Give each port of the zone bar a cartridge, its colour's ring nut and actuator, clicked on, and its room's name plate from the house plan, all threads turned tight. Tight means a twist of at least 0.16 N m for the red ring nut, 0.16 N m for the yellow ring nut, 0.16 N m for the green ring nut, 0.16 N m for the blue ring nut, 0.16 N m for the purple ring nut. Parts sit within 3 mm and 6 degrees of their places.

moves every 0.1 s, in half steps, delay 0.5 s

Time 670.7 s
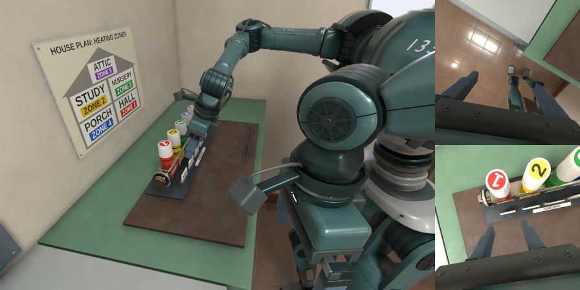C532 R488591387467594506521501598052e532524453 L530574293499600500494499600110e582488248

hold
hold
hold
hold
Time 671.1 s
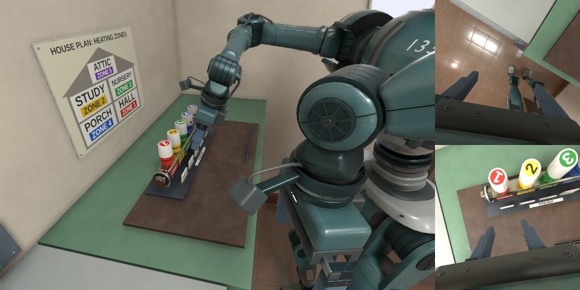C532 R490586386467594507522501598052e532522453 L530574293499600500494500600110e582488248

hold
hold
hold
hold
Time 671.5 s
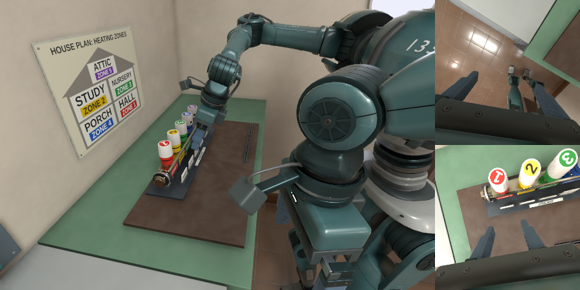C532 R490586386467594507521501598052e532522453 L530574293499600500494500600110e582487248

hold
hold
hold
hold
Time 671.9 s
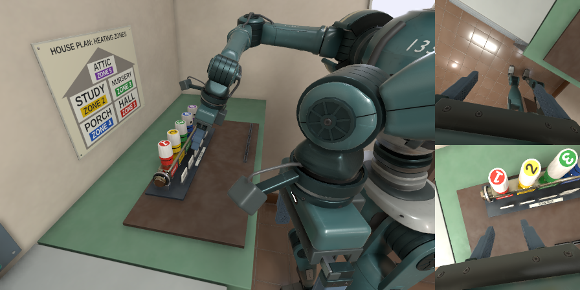C532 R490586386467594507521501598052e532522453 L530574293499600500494500600110e582488248

done
